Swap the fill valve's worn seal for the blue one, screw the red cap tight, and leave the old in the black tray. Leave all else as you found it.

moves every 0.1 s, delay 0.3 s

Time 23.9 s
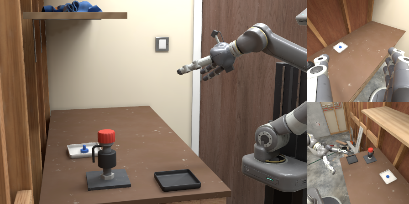C512 R540547643424548544555511582152t500408676i530590678m500590678r470590678e678561624

hold
R500499500
R500495500e500495500
R500490500e500490500
R500486501e500485500
R500482501e500482500
R500477500e499479500
R500475500e498478500
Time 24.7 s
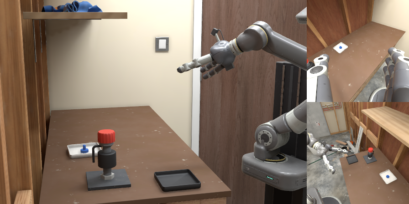C512 R540543643424548544556511582152t500408676i530590678m500590678r470590678e678557624

R500476500e499478500
R500477500e499478500
R500479500e500479500
R499480500e500479500
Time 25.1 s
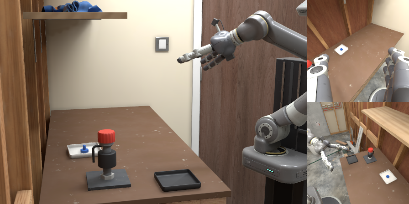C512 R540534643424548544556511582152t500408676i530590678m500590678r470590678e678548624

R499479500e500479500
R500480500e500480500
R500481501e501481500
R500480501e500480500
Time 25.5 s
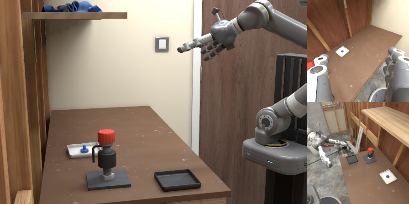C512 R540523643424548544556511582152t500408676i530590678m500590678r470590678e677538624

R500480500e500480500
R500479500e500480500
R500480500e500480500
R500480500e500480500
